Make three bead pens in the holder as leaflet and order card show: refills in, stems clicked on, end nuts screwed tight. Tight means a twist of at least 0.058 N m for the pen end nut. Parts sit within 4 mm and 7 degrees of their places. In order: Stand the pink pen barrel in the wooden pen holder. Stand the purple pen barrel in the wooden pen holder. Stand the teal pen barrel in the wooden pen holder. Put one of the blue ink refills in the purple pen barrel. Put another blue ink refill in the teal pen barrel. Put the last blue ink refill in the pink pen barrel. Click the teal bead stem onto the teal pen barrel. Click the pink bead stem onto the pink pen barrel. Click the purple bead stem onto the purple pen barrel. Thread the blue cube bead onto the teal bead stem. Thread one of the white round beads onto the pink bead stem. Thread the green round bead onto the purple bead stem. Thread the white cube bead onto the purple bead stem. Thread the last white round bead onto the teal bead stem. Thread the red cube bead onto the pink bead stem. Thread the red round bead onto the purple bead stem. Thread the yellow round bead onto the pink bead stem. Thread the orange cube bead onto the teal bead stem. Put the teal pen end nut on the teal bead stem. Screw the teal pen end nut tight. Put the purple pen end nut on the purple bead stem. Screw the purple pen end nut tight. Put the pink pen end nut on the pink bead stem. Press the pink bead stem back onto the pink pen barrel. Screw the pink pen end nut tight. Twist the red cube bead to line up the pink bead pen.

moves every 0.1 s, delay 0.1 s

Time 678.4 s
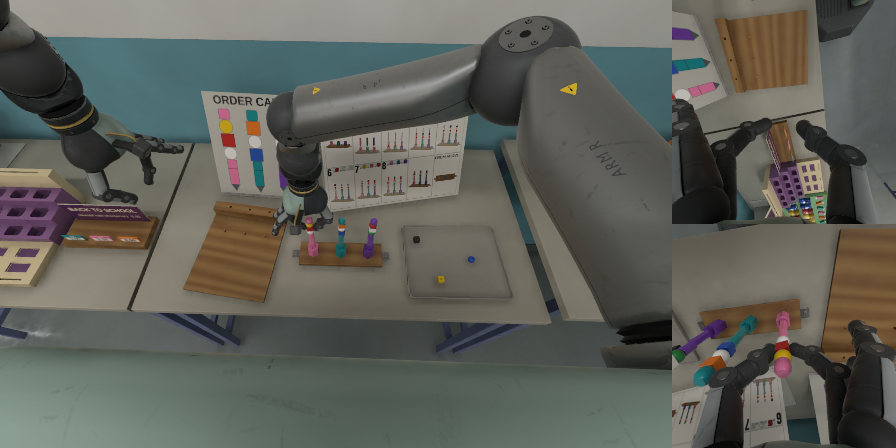C559 R483648338500600500400500508011t500484644i523578645m500513646r477584643e548544320 L410607332500600500467500406027t500523644i523400631m500478646r477398629e367524275 E502559

R501499499500497500500
hold
hold
hold
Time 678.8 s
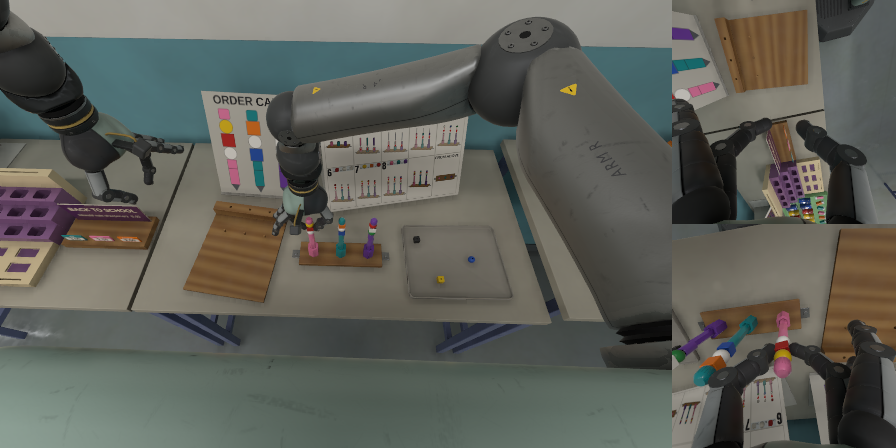C559 R483648338500600500400500507011t500484644i523578645m500513646r477584643e548544320 L409607332500600500467500406027t500523644i523400631m500478646r477398629e367524274 E502559

hold
R501499499501495500500
R501499499501490500500
R501499499500489500500
R501498498500490501500
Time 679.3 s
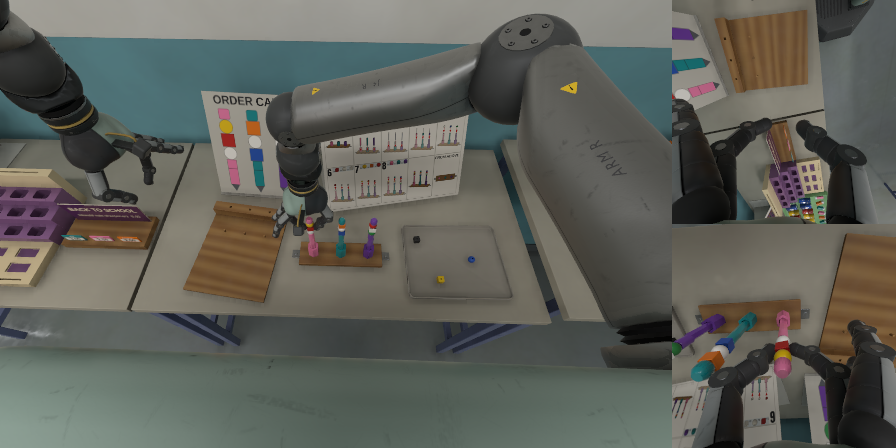C559 R483648338500600500400500498011t500484644i523578645m500512646r477584643e548543320 L410607332500600500467500406027t500523644i523400631m500478646r477398629e367524274 E502559

R500496498500494501500
R501493499500497500500
R501490499
R501489499
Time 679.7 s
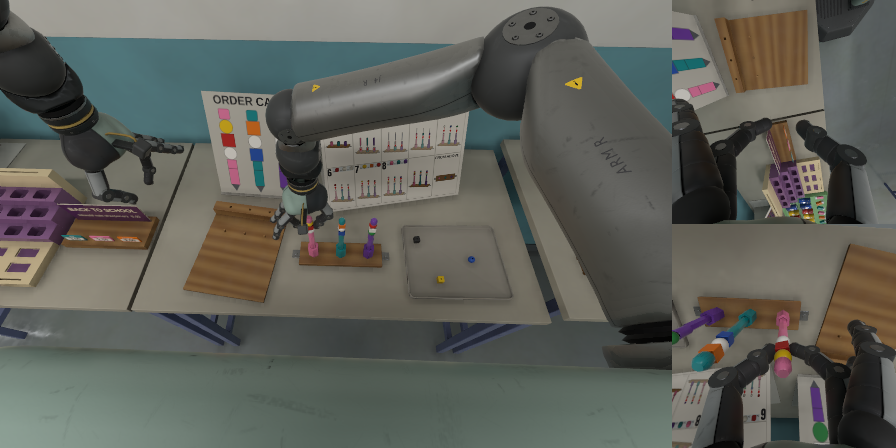C559 R483646338500600500401500489011t500484644i523578645m500513646r477584643e548542320 L410607332500600500467500406027t500523644i523400631m500478646r477398629e367524274 E502559

R501488499
R501489499
R501491499
R501493499500497500500
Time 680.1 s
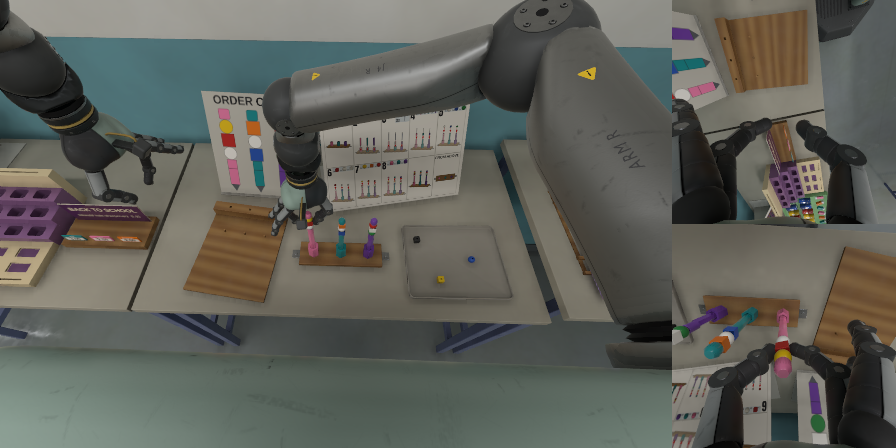C559 R483642338500600500401500489011t500484644i523578645m500513646r477584643e549539320 L410607332500600500467500406027t500523644i523400631m500478646r477398629e367524274 E502559

R501495498500491500500
R501498498500485501500e497494499
R501499498500482501500
R502499499500481500500
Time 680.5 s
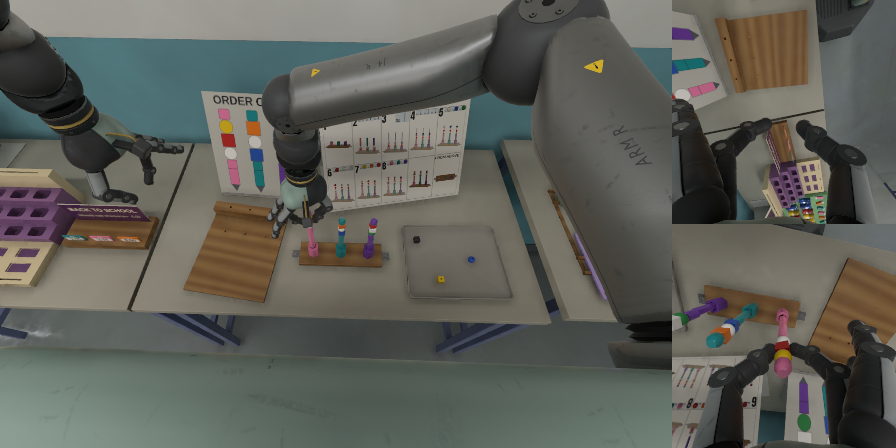C559 R483641337500600500403500477011t500484644i523578645m500513646r477584643e549537319 L410607332500600500467500406027t500523644i523400631m500478646r477398629e367524274 E502559

R501499499500482500500
R501499499501482501500
R501499498501481501500
R501499498500482500500
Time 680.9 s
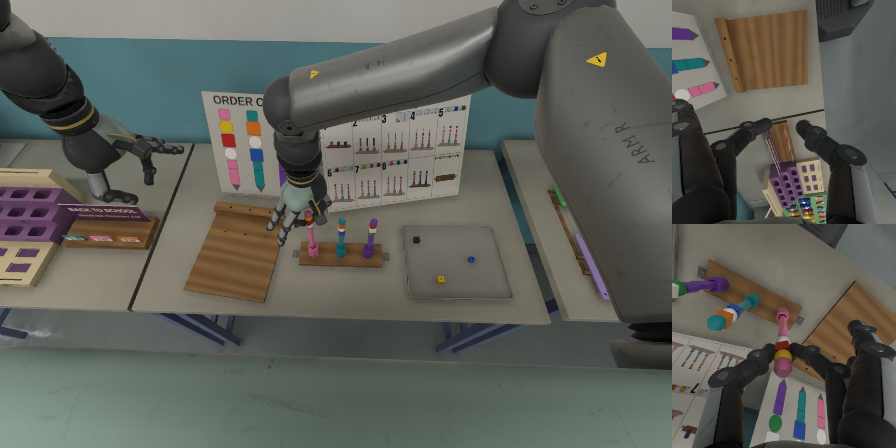C559 R483641337500600500413500451011t500484644i523578645m500513646r477584643e548535319 L410607332500600500467500406027t500523644i523400631m500478646r477398629e367524274 E502559

R501499498500482500500
R501498499500481500500e493491497
R501498499500481500500
R501499498500482501500
